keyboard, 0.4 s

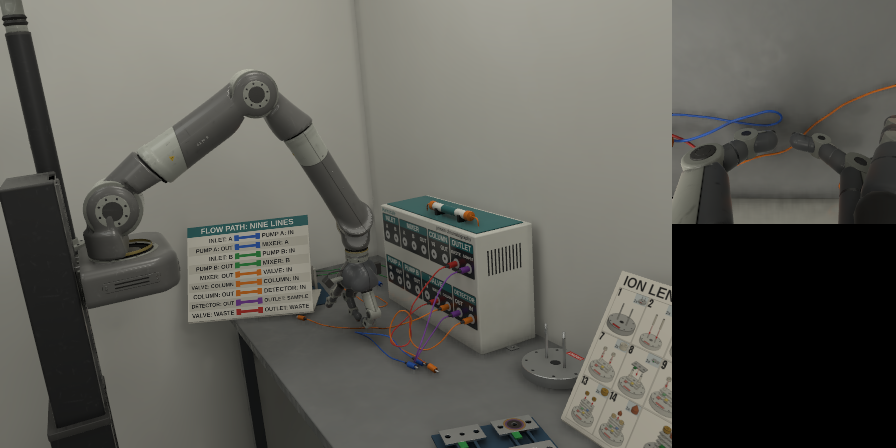R -3 649 1505, -3 100 6, -46 -7 88, 14, tips 0 -20 158, 30 125 157, 0 17 160, -30 125 157. Base. Camera 689, -3 25 97, 99 11 0

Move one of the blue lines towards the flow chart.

> a5 f27 s3 e7 x1
